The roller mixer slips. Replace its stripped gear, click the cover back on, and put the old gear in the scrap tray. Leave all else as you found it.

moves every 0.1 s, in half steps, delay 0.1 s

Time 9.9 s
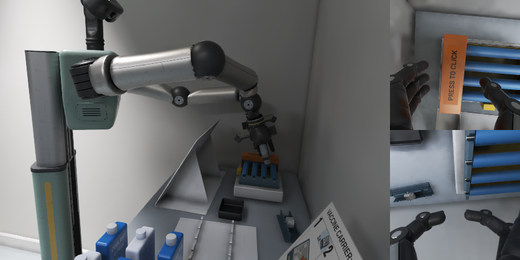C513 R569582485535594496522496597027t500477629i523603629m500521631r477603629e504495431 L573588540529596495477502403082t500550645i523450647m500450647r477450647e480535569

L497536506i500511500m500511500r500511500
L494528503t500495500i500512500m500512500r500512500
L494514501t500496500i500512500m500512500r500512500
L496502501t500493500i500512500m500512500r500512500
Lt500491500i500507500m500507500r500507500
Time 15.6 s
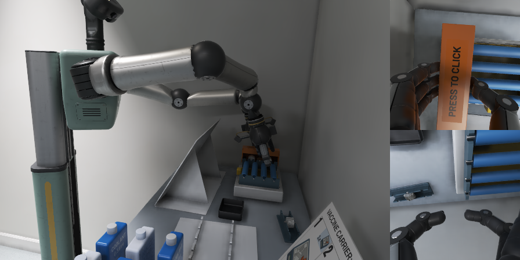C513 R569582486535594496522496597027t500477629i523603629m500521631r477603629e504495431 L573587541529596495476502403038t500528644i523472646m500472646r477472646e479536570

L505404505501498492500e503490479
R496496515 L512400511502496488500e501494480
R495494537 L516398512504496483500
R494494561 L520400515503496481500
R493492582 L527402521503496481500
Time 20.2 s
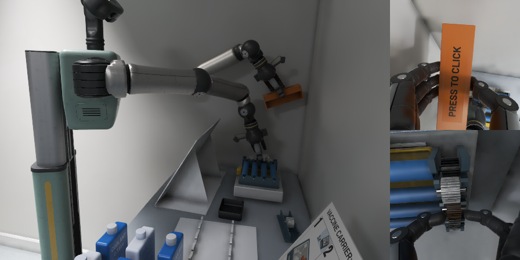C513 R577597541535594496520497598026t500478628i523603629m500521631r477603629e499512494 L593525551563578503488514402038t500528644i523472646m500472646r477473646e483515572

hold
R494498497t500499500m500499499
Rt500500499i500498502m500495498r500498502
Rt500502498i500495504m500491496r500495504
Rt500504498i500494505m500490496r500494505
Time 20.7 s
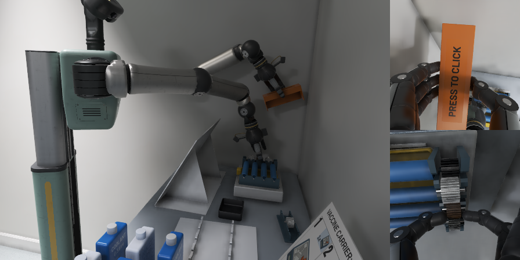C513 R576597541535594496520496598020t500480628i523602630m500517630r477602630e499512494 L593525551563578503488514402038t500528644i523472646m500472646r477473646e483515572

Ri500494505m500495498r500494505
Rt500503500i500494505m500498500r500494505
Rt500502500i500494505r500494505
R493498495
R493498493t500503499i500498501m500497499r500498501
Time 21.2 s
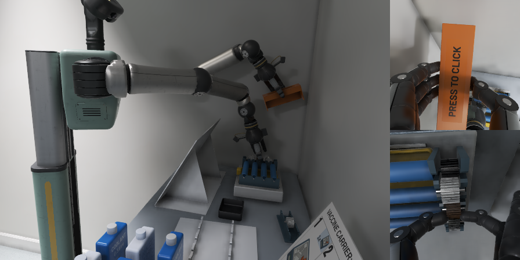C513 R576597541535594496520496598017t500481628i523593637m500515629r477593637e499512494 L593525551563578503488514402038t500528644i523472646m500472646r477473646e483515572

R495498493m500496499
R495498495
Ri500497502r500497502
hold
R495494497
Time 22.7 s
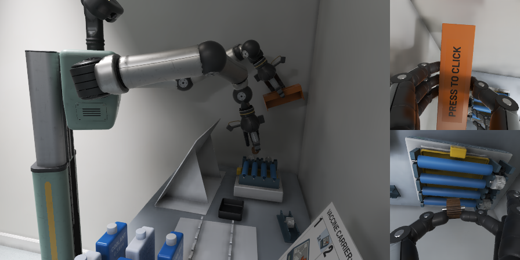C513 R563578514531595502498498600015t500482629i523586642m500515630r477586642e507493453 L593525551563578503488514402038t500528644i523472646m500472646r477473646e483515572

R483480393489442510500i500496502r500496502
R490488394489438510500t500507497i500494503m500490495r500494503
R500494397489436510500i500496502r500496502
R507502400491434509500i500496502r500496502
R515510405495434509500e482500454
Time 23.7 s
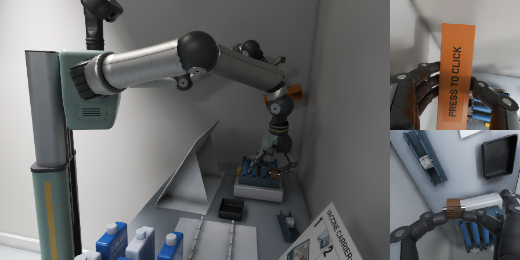C513 R569583461506598520407499537015t500482629i523579645m500515630r477579645e497491417 L593525551563578503488514402038t500528644i523472646m500472646r477473646e483515572

R536580451514460500500e530578544
R528582466510474499500
R514570482506488497500
R503548495t500506498i500499500m500491496r500499500
R498522500t500505498m500492497
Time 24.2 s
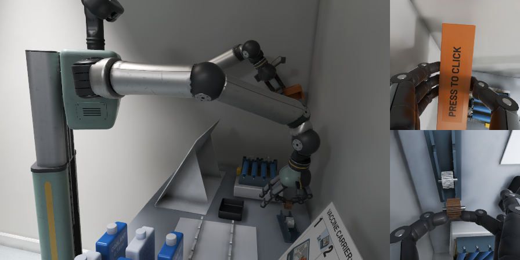C513 R577604451499595530401496510015t500482629i523579645m500515630r477579645e503508425 L593526551563578503488514402038t500528644i523472646m500472646r477473646e483515572

R496504501t500503499m500495498
Ri500502499r500502499
Ri500504498r500504498
Ri500505498r500505498
Ri500504498r500504498
R497496505
R497496506
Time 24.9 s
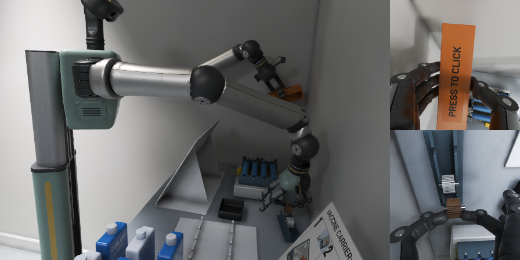C513 R577606451500595530401497510016t500482629i523583643m500515630r477583643e503510426 L593525551563578503488514402038t500528644i523472646m500472646r477473646e483515572

hold
R494498503
hold
hold
R502504518500498500500
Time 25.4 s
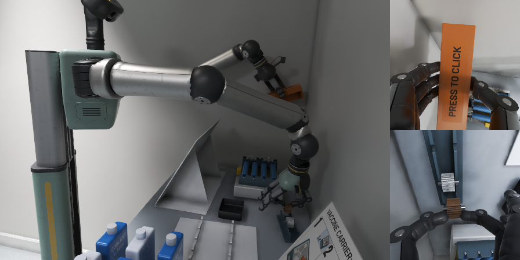C513 R577606451500595530401497510016t500482629i523583642m500515630r477583642e504510426 L593525551563578503488514402038t500528644i523472646m500472646r477473646e483515572

R507512533
R504518532498498500500
R503522520
R499522510
R497520505
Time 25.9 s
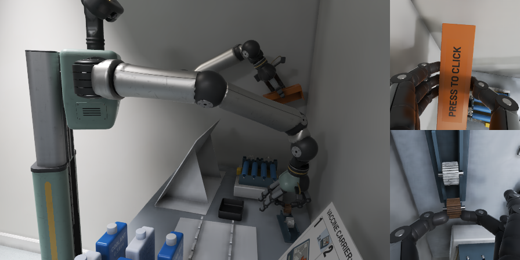C513 R579610457499596529400496509016t500482629i523583642m500515630r477583642e506514433 L593526551563578503488514402038t500528644i523472646m500472646r477473646e483515572

R494518501
R494516501
R494508501
R494502501
Rm500494497
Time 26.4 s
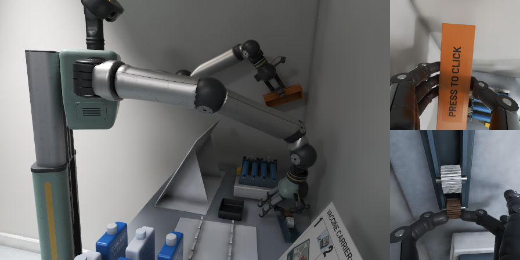C513 R579615457499596529400496509016t500482629i523583642m500515630r477583642e506517435 L593525551563578503488514402038t500528644i523472646m500472646r477473646e483515572

Ri500501500r500501500
Rt500502499m500495498
R496498501t500501500i500499500m500498500r500499500
R496496501t500499500i500499500m500501500r500499500
hold
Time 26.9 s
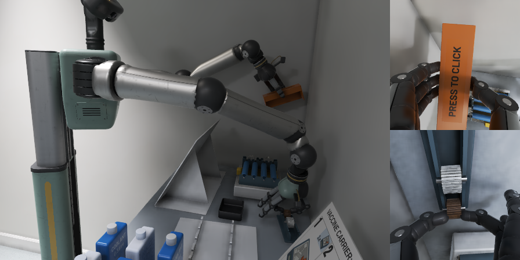C513 R579615457499596529400496509016t500482629i523583643m500516631r477583643e506518435 L593525551563578503488514402038t500528644i523472646m500472646r477473646e483515572

Rt500499500m500501500
Rt500499500 Lt500457477
R494494503t500496500m500503500
R494474501t500495500m500505500
R495454493t500496500i500502499r500502499
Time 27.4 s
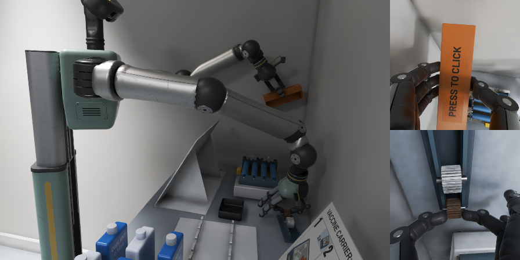C513 R579615457499596529400496509022t500479629i523583642m500518631r477583642e506517435 L593525551563578503488514402038t500528644i523472646m500472646r477473646e483515572

R492458469t500499500i500510494m500502500r500510494
R487476447i500512492r500512492
R488490443i500512492r500512492
R490498453i500509493r500509493
R493498475500502500500i500507495r500507495
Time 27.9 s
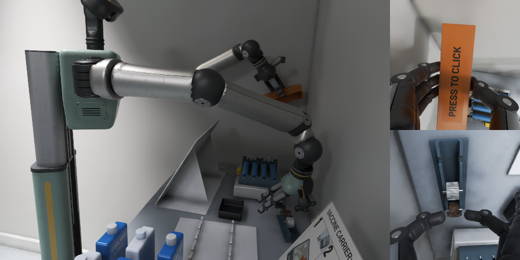C513 R578608447499596529400497509027t500477629i523596634m500521631r477596634e504512428 L593525550563578503488514402038t500528644i523472646m500472646r477473646e483515572

Ri500505496r500505496
R494496503500500500500
hold
R496500501i500502498r500502498
R494518501
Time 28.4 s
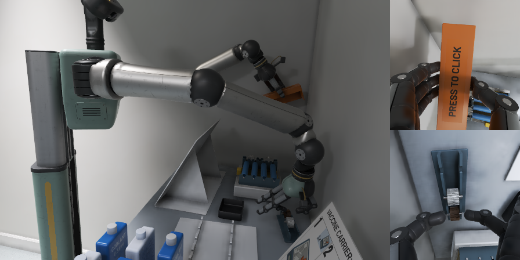C513 R578608445499596530401496510027t500477629i523600632m500521631r477600632e504512426 L593525551563578503488514402038t500528644i523472646m500472646r477473646e483515572

R494538501500498500500
R494538501
R494528503
R494512503
hold
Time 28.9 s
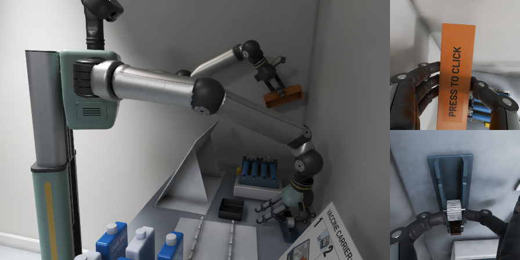C513 R578616444499596530400496509026t500478628i523600631m500521631r477600631e504517429 L593525551563578503488514402038t500528644i523472646m500472646r477473646e483515572

Rt500499501i500503497r500503497
hold
Rt500500501i500502498m500498500r500502498
R494498501t500504501m500495500
R494496501
Rm500495500
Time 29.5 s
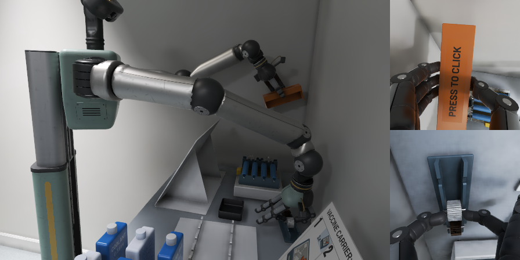C513 R578616444499596530400497509021t500479628i523600632m500518631r477600632e504518429 L593525551563578503488514402038t500528644i523472646m500472646r477473646e483515572

Rt500503501m500496500
Rt500498500m500499499
Rt500500499i500502498m500496498r500502498
Rt500503498i500499501m500492496r500499501
Rt500505497i500496504m500491495r500496504
R496494503i500494505r500494505
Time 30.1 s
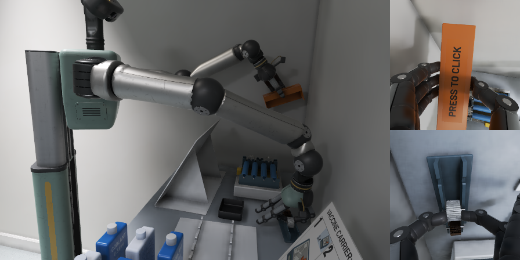C513 R578616444499596530400496509016t500481628i523598633m500514630r477598633e504518429 L593525551563578503488514402038t500528644i523472646m500472646r477473646e483515572

R494478503500502500500t500506498i500493505m500491496r500493505
R495458505498506500500t500506498i500494504r500494504
R493444521493520505500i500495503r500495503
R492440545487536510500i500495503r500495503
R492444572485546510500i500494503r500494503
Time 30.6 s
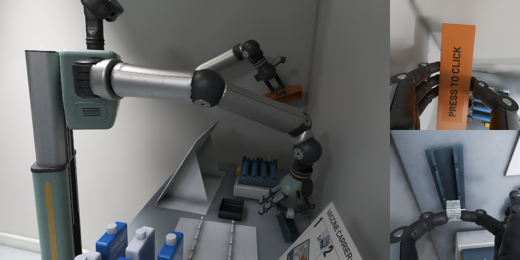C513 R577607447500596527402494520015t500482628i523589640m500514630r477589640e504512427 L593525550563578503488514402038t500528644i523472646m500472646r477473646e483515572

R490450590487550508500
R487458597491548507500i500495503r500495503 Lt500457478i500528488
R489462598493548505500i500495503r500495503
R490466600494546503500
R492470602496546501500
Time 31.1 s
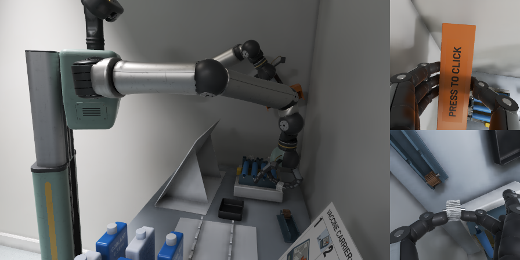C513 R576595472503599517421492561015t500482628i523581644m500514630r477581644e506506433 L593525551563578503488514402038t500528644i523472646m500472646r477473646e483515572

R492472602498546498500
R492474602499544496500
R492478604499544496500
R494480604501546494500
R494482602501548492500
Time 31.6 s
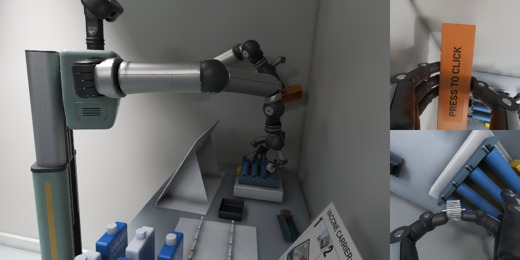C513 R575589499511599513454494588015t500482628i523580645m500514630r477580645e508505446 L593525551563578503488514402038t500528644i523472646m500472646r477473646e483515572

R494484602501548490500e498490589
R494486604500548488500e493488600
R496488603500550484500e487502611
R496496602500552482500e478512620
R497504593500548482500e467520628
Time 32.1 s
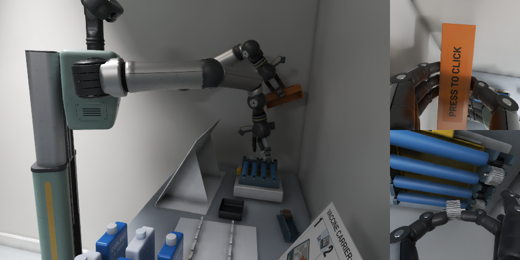C513 R575586527526596504498496600015t500482628i523580645m500514630r477579645e507504469 L593525551563578503488514402038t500528644i523472646m500472646r477473646e483515572

R497510569498534484500e465526610
R496514543499520490500e469528581
R496510515
R496504501
hold
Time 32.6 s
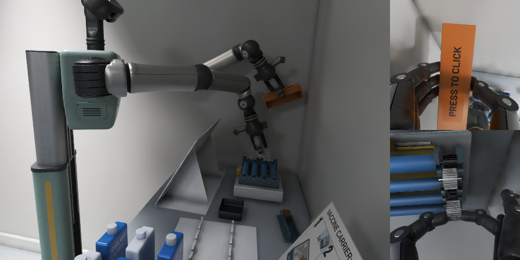C513 R576589541535594496520497598015t500482628i523580645m500514630r477579645e500509492 L593525551563578503488514402038t500528644i523472646m500472646r477473646e483515572

hold
hold
hold
R495498497
R495498495
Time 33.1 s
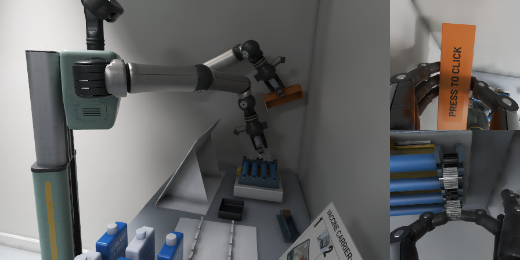C513 R576589541535594496520496598015t500482628i523580645m500514630r477579645e500509491 L593525551563578503488514402038t500528644i523472646m500472646r477473646e483515572

R495498495
hold
hold
R494512499
R492526499
R492528499
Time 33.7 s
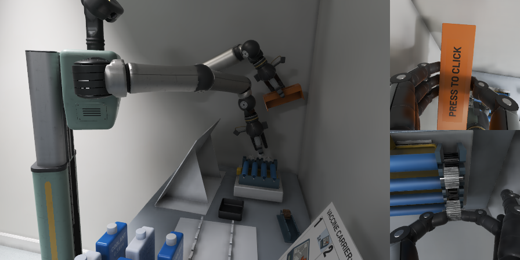C513 R576590540535594496520496598015t500482628i523580645m500514630r477579645e500509491 L593525551563578503488514402038t500528644i523472646m500472646r477473646e483515572

R494522499
R496520499
R495518497
hold
R495500497
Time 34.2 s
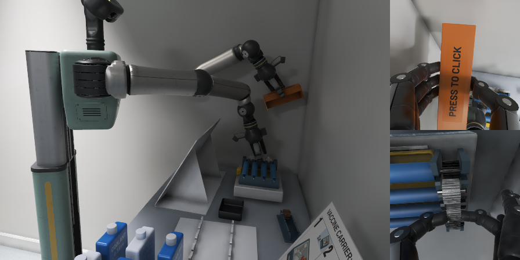C513 R575597541535594496520497598015t500482628i523580645m500514630r477579645e500513492 L593525551563578503488514402038t500528644i523472646m500472646r477473646e483515572

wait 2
Rt500503499m500495498
Rt500500499m500499500
Rt500499500m500501500
Rt500499500
Rt500499500m500501500
R495494497t500499500m500501500
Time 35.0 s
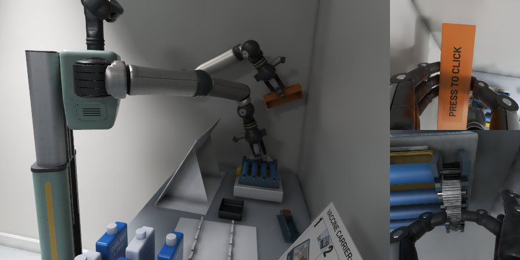C513 R575597541535594496520496598018t500480628i523580645m500516630r477579645e500514492 L593525551563578503488514402038t500528644i523472646m500472646r477473646e483515572

R494482497t500495500m500504500
R490468499t500495500m500505500
R478464501t500497500i500505497r500505497
R464468505t500500501i500512493r500513493
R466474505i500514492r500514492
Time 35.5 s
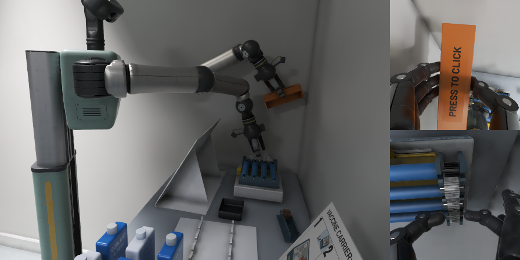C513 R573591541535594496520496598027t500476628i523582644m500521631r477582644e501510489 L593525551563578503488514402038t500528644i523472646m500472646r477473646e483515572

R472482502i500513491r500511492
R484490500500502500500i500510493
Ri500508493r500507494
Ri500506495r500508493
R496498499
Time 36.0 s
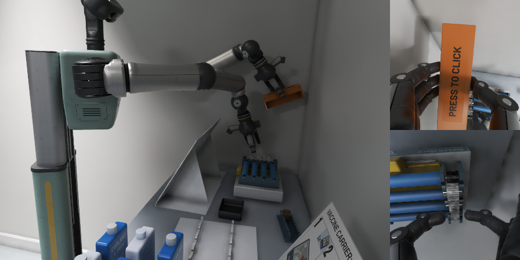C513 R568588542535594496521496598027t500477629i523599632m500521631r477597633e503507486 L593525551563578503488514402038t500528644i523472646m500472646r477473646e483515572

Ri500502498r500504497
Ri500501499
hold
hold
hold
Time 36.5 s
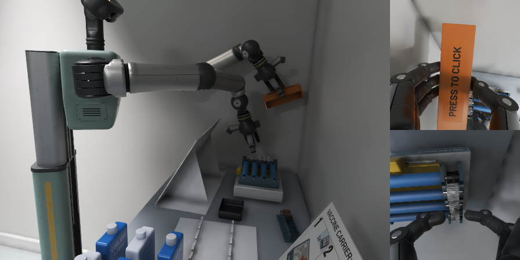C513 R568588542535594496520496598027t500477629i523602629m500521631r477603629e503507486 L593525551563578503488514402038t500528644i523472646m500472646r477473646e483515572

hold
hold
hold
hold
hold
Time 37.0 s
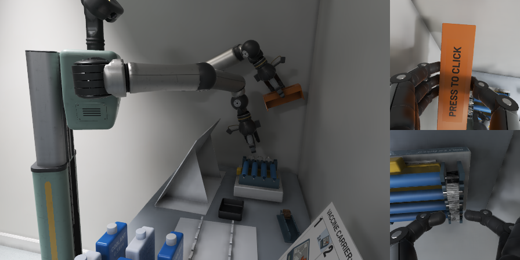C513 R568588542535594496520496598027t500477629i523602629m500521631r477603629e503507486 L593525551563578503488514402038t500528644i523472646m500472646r477473646e483515572

hold
hold
R497496496500498500500
R497488490498488500500
R498478482496478501500
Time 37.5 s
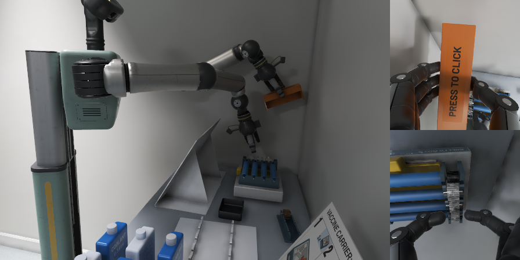C513 R568588542535594496519497598027t500477629i523602629m500521631r477603629e503507486 L593525551563578503488514402038t500528644i523472646m500472646r477473646e483515572

R500478470496472503500
R503484461497468505500 L494500497
R503490451497466505500 L485520494501502506500
R505494445497466505500 L474544489500502512500
R504498441497466505500 L463566483498502516500
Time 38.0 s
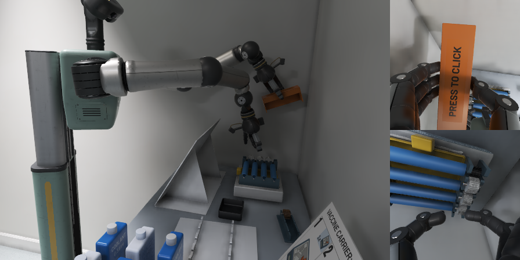C513 R569584532532595503490501600027t500477629i523602629m500521631r477603629e506503472 L591529550561579503487514402038t500528644i523472646m500472646r477473646e483516571

R506500439497466505500 L457580480497504519500e496538484
R505500437497466505500 L453586482497506521500e494538487
R505502437497466505500 L455584484497506523500e494532485
R505506437497466505500 L457584484497504521500e494530487
R505508433499466506500 L462586485497502519500
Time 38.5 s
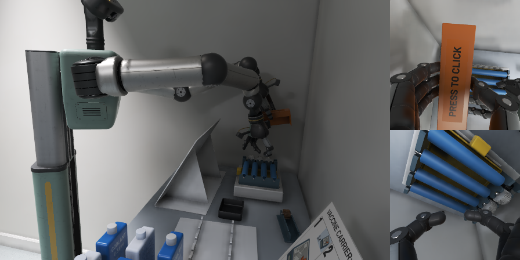C513 R571585516527596509458503591027t500477629i523602629m500521631r477603629e508501454 L580551545545589498481508402038t500528644i523472646m500472646r477473646e482527566

R507508434499466506500e496498454 L468582488498504518500
R507508432499466504500e494492458 L475580491498504516500
R507510432499466504500 L479578495498502514500
R505512433501466504500 L481578497498502512500
R507514432501466504500 L486572498
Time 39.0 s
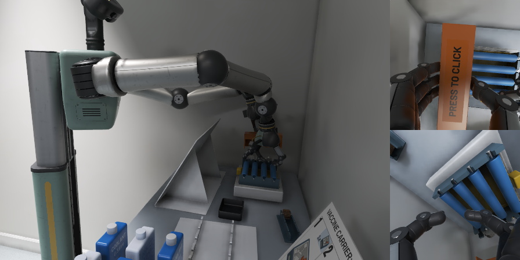C513 R574588497518597516431501573027t500477629i523602629m500521631r477603629e506500439 L574575542531595496477503403038t500528644i523472646m500472646r477473646e480535565

R507516432501466504500 L490566499498502502500
R507516430503466504500 L494556499
R507518432502466502500 L495546497500500500500
R507520432504466501500 L493536493
R507522432504464501500 L493530495
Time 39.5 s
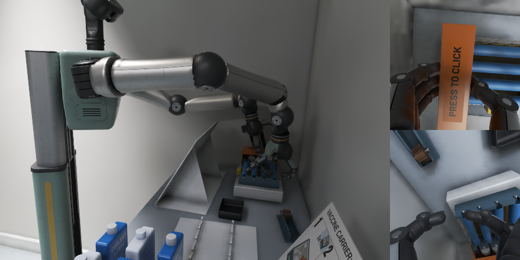C513 R576593478509597522412498547027t500477629i523602629m500521631r477603629e504502430 L573591541528596495476502403038t500528644i523472646m500472646r477473646e477543567

R505524433504466499500 L495528497
R506526439504466499500 L496522499
R506532443506468499500 L496512499
R505534451506470499500 L496502499
R501536464504480497500
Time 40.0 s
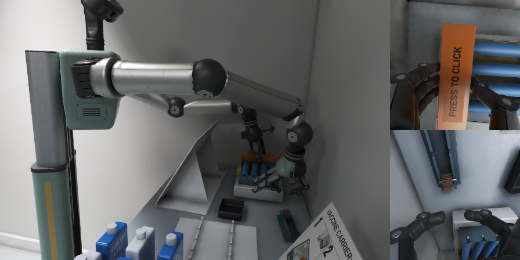C513 R578601461501596529401496516027t500477629i523602629m500521631r477603629e504506429 L573597541529596495476502403038t500528644i523472645m500472646r477473646e476546568

R499534480
R495522491
hold
R496496501
hold
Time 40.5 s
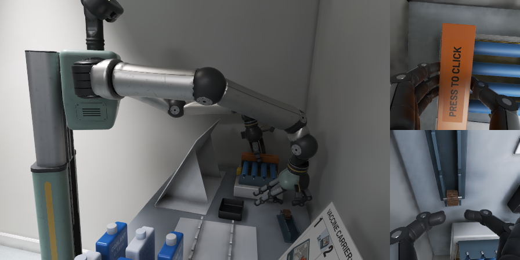C513 R579607457500595530401497510027t500477629i523602629m500521631r477603629e505511430 L572597541529596495476502403038t500528644i523472645m500472646r477473646e476546568

hold
hold
R496498503
R497498505
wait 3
L495500497
L495504497
L495510497
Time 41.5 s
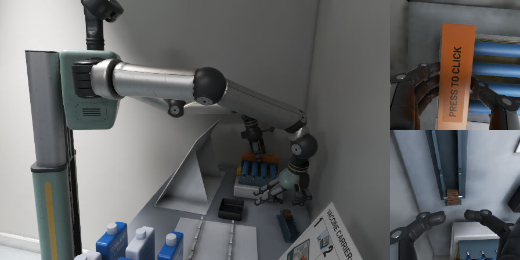C513 R579607457500596530401497510027t500477629i523602629m500521631r477603629e505511431 L573597541529596495477502403038t500528644i523472645m500472646r477473646e476546568

L496514499
L494518499
L495522497
L495528497
L494532499t500455474i500525492m500527491r500527491
